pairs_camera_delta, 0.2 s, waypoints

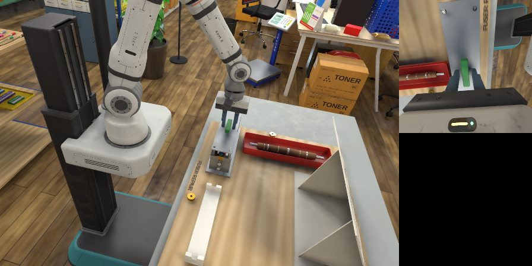R 108 -31 997, -7 77 63, -97 -21 15, 29. Base. Camera 733, 7 -77 -63

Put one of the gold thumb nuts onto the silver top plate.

position x=+0 y=-7 z=-5 | base forward=+0 left=+0 turn_left=+0.0
